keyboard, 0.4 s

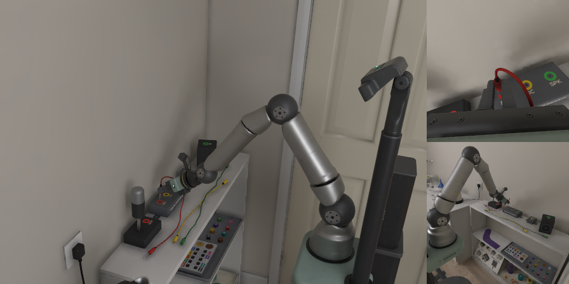R -161 964 1551, -74 56 38, 54 17 82, 11. Camera 1069, 1 44 90, 100 -3 0

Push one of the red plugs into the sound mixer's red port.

> a2 f5 w2 i8 q11 l3 x11
